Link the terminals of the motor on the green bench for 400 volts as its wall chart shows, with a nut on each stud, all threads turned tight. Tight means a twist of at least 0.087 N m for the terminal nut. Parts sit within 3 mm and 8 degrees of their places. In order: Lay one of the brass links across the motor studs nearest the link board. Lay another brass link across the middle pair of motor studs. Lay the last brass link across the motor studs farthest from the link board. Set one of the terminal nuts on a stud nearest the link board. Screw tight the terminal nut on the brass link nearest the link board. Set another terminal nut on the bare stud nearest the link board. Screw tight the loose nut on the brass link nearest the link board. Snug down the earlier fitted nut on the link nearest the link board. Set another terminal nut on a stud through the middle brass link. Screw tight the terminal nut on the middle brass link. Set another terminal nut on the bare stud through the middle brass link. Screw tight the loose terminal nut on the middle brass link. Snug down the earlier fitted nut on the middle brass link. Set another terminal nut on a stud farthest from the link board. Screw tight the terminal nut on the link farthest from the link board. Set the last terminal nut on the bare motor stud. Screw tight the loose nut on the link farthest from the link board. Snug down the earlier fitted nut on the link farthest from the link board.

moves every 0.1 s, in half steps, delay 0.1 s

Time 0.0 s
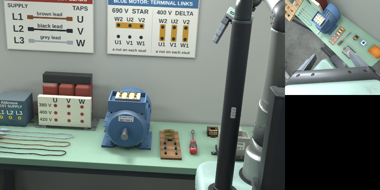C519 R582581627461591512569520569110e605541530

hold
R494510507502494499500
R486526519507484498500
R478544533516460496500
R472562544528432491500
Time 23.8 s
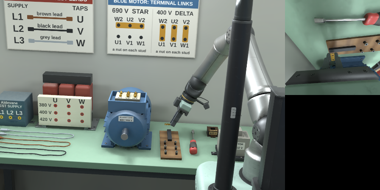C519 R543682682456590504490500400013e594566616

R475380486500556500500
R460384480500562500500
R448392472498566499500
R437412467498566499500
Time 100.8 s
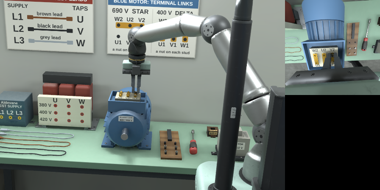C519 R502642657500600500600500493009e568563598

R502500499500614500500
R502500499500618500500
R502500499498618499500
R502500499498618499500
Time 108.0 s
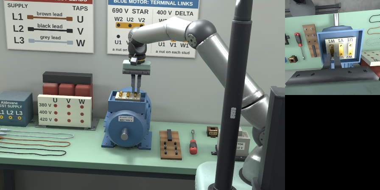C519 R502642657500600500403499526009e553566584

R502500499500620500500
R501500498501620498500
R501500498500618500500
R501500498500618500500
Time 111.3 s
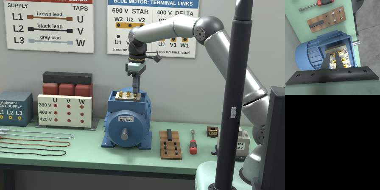C519 R502642657500600500496500400017e562563592

R501500502500384500500
R500502500500384500500
R500502500500384500500
R500502500500386500500e513500512
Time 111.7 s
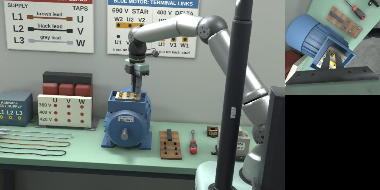C519 R502642657500600500583500444017e567563597

R500500500500402500500
R501500498500422500483
R502500501500456500500
R502502501500486500500
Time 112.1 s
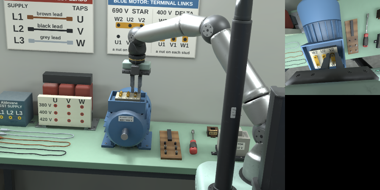C519 R502642657500600500600500499009e568563599

hold
R502502501500508500500
R502502501500550500500
R502502501501596498500
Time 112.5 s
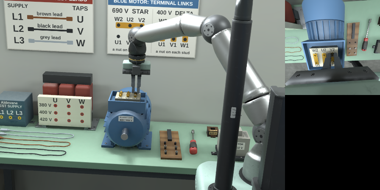C519 R502642657499600500600501493009e568563599

R502502501501616498500
R502502501500618500500
R502500501498618499500
R502500499498618499500e477502479
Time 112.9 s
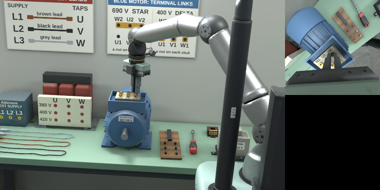C519 R502642657499600500560501420009e565563595

R504500499501620498500
R504500499501620498500
R502500499498618499500
R502500499498618499500
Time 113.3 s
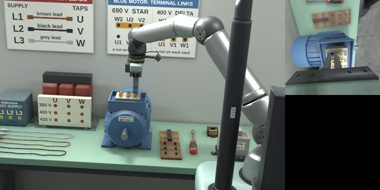C519 R502642657499600500475500403009e560563591

R502500499498620499500
R502500499498620499500e475508478
R503500497498618499500
R503500497501618498500
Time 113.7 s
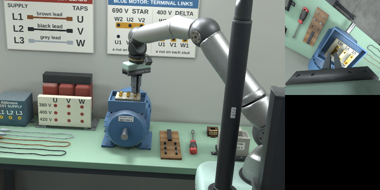C519 R502642658499600500405499470009e556565587

R503500497499618498500
R503500497498616499500
R503500497500600500500
R501500498500582500500
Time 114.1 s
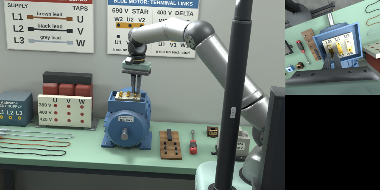C519 R502642658500600500410500544009e552566583

R501500498498568499500
R501500498498560499500e484508489
R501500498500552500500
R501500498500548500500
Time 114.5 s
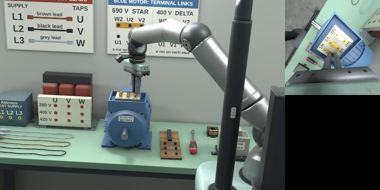C519 R502642657500600500446500584009e549568582

R501500498500544500500
R501500498500538500500
R501500498500534500500
R501500498498528499500
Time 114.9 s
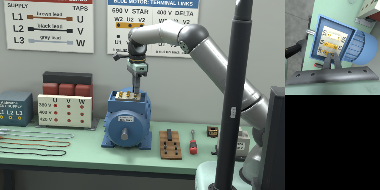C519 R502642657500600500469499595009e548569580

R501500498498518499500
hold
hold
R501500498500500500510
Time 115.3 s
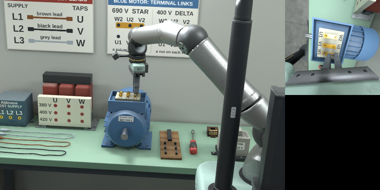C519 R502642657500600500479500598010e547569580

R501500498500500500507
hold
hold
hold
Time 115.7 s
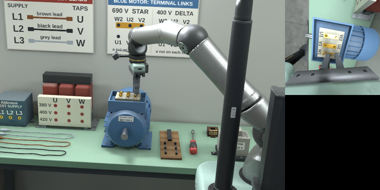C519 R502642657500600500479500598017e547569580

hold
R500486494500484500500
R499476483500462500500
R498484470500440500500
R498500464500428500500
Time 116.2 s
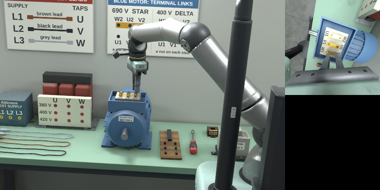C519 R502639653500600500453500589017e550565578

R499510475500452500500e508490486
R499514489500482500500
R499514498
R501508498
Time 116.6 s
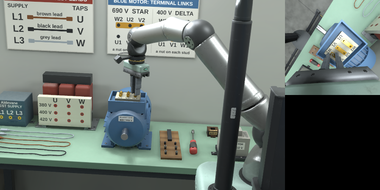C519 R502642650500600500435500576017e551564577

R500504500500500500500
R500502500500500500483
R500502500
hold
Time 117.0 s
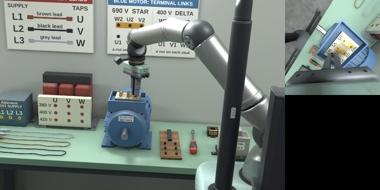C519 R501642650500600500435500576009e551564577

hold
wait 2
R501502498500516500500
R501502498500530500500
R501502498500536500500
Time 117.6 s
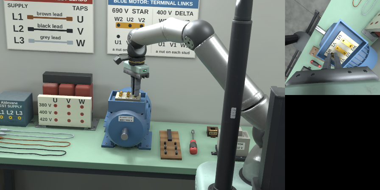C519 R501642650499600501446499584009e551564576

R500500500498538499500
R500500500498536499500
R502502501500534500500
R500500500500528500500
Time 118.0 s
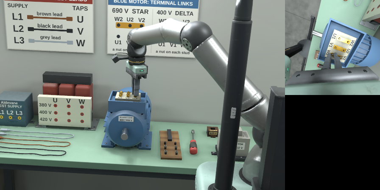C519 R502642650500600500467500594009e549565575

R501500498501522498500
hold
R500500500500504500500
hold
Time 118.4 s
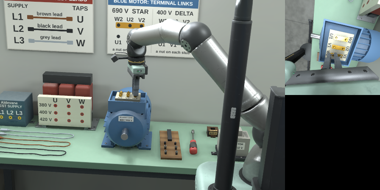C519 R501642650500600500476500597010e549566575

hold
R500500500500500500510
R500500500500500500507
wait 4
R509484498500494500500
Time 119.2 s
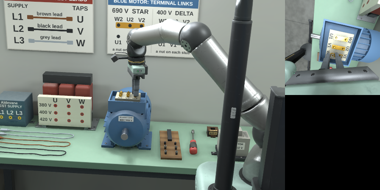C519 R501642650500600500476500597017e549566575

R521468494501484498500
R551470488502460494500
R580486482505434489503
R599506477508412488500
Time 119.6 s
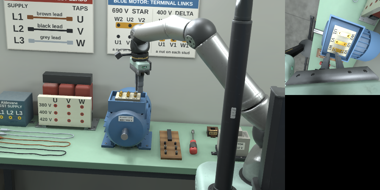C519 R513637648504600503448499585020e557558571

R603526476512398487500e578442462
R596542478516392488500e582448468
R585552479517390492500e585456479
R573564484518390497500
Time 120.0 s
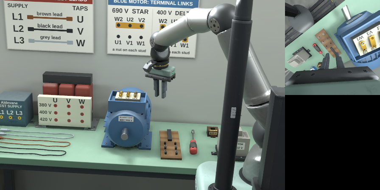C519 R531644643504599517405499530020e576546565

R560574486517394499500
R541568489515414500500
R524556495512436503500
R518552497509446505500
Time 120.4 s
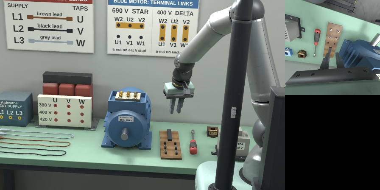C519 R543660640486595527411500455020e586543568

R518552497507448504500
R511550497505454504500
R506546500503462503500e511512549
R504546499503466503500e513514554
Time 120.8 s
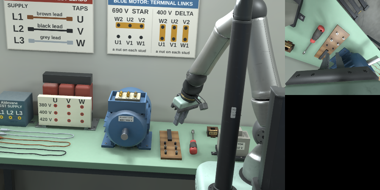C519 R546670640476594524429500430020e589545578

R504546499505466504500e527518564
R506546500503468505500e541522573
R504548499501478502500e539526574
R500546500
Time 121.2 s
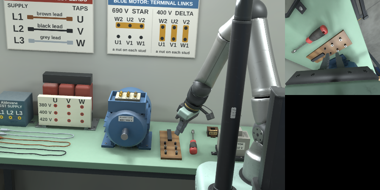C519 R547682640468593520448500414020e596550593

R498536499
R500522500
R500512500
R500508500
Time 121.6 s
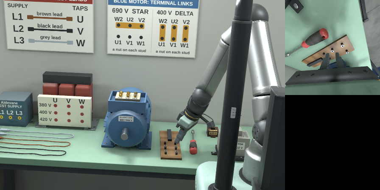C519 R547688640467593519449500414020e599554601

hold
R500502500
hold
hold
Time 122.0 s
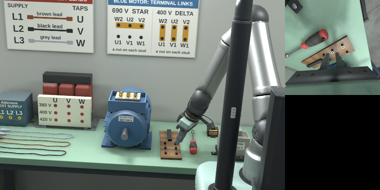C519 R547689640467593519449500414020e599554602

hold
R494514505
R489528507
R490526505
R495516503
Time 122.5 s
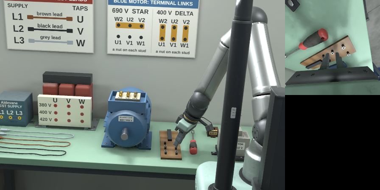C519 R546693641467593519449500414020e599558607

R498510501
R497506503
R498504501
hold
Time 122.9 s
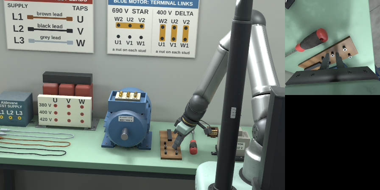C519 R545695641467593520449500414020e599560610

hold
R500500500500500500480
hold
hold
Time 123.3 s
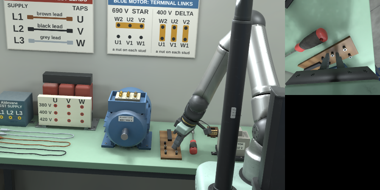C519 R545695641467593519449500414009e599560610

hold
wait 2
R500478500
R500452500
R496424501500498500500
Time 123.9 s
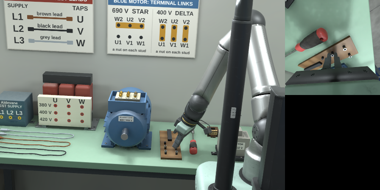C519 R545691641467592519449500414009e597555603

R489402503500496500500
R474386503500494500500
R461384505500492500500
R445392511500492500500
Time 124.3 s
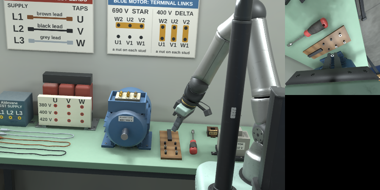C519 R541669642466592518452500412009e592545579

R429402515500492500500
R413412518500490500500
R405422520500490500500
R396434519500490500500
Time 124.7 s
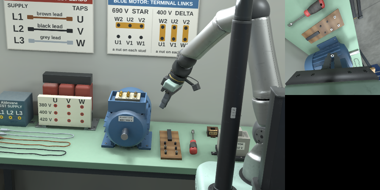C519 R524647645465592516459500409009e589544575

R392444518499492502500
R399460518499494502500
R411476518502494501500
R435494514
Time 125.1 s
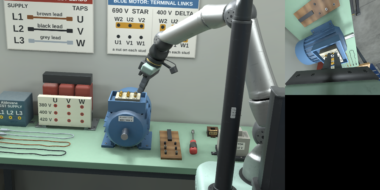C519 R499636650465593514465500406009e578549580

R458510507
R480514503499500502500
R493514502
R499510502
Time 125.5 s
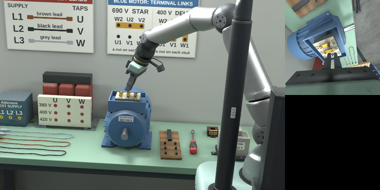C519 R493638650464592513465500406009e574552583

R500508500
hold
R500502500
hold
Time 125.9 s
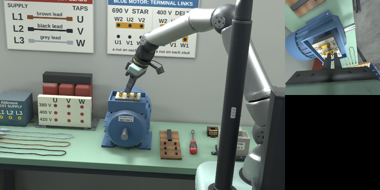C519 R493639651464592513465500406009e574552583

hold
R500504500
R500508500
R500508500
R500506500
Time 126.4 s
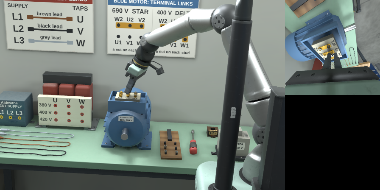C519 R493641651464592513465500406009e574552584

R500504500
R500504500
hold
R500502500
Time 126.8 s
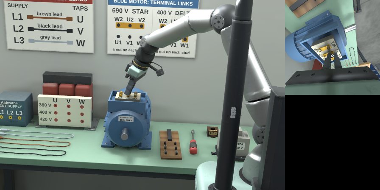C519 R493641651464592513465500406009e574552584

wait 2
R500502500500514500500
R502502501500530500500
R502502501500544500500
R502502501500556500500
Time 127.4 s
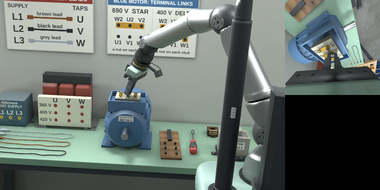C519 R493641651469592523442500419009e572552580

R502502501500560500500
R502502501500560500500
R502500501498556499500e460512465
R502500501498548499500
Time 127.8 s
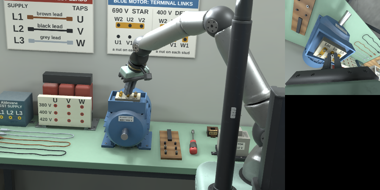C519 R493641651480592533415500448009e564553572

R502500501500536500500
R502500501500524500510
R502500501500512500508
R500500500
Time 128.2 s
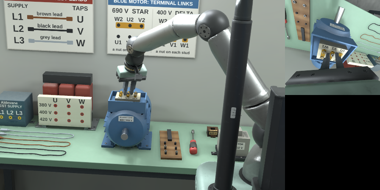C519 R494641651487592536406500466017e560555569

hold
R498500499500498500500
R498498499495486494500
R501498498491472487500
R502500501488452478500
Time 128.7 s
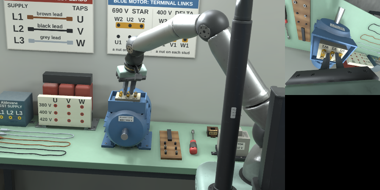C519 R494641651488594533409502459017e560556571

R501500498485432473500
R500500500485414473500
R501500498485402473500
R501502498484398477500
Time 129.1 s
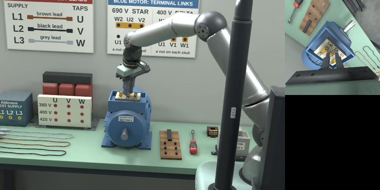C519 R494641651493598518447511416017e561559582

R501502498485396481500e498522543
R502502499487396486500
R501500498488394490500
R502500501492394493500
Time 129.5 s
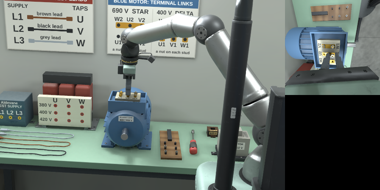C519 R494641650499600502535502406017e561563591

R500500500497396497500
R498500499498396499500
R500502500498394499500e510502515
R500502500500394500500
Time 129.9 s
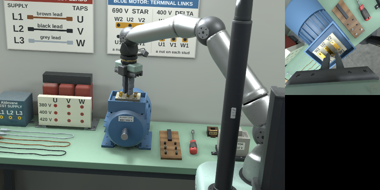C519 R494641650500600500588500452017e564564596

R498500499500398500500
R500500500500410500500
R500500500500426500483
R500498500499456502500
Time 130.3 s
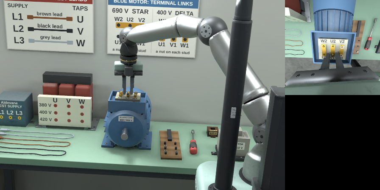C519 R494641650501600500596500529012e566565599

hold
hold
R500500500500510500500
R500500500500550500500
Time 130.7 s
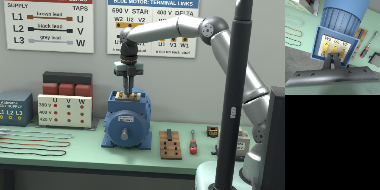C519 R494641650500600499595500532009e567565600

R500500500500590500500
R502500501501608498500
R502500501501612498500e480498475
R502500501500612500500
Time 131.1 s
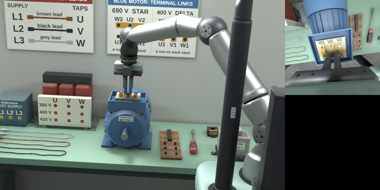C519 R494641650500600500594500467009e564564595

R502500501500612500500
R502500501501612498500
R502500501501612498500
R502500501500612500500
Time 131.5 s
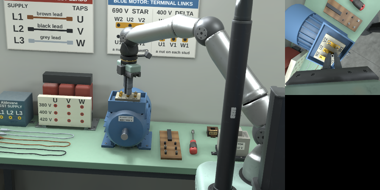C519 R494642650500600500526500403009e561564592

R502500501500612500500
R502500501500612500500e479504479
R502500501498612499500
R502500501498612499500
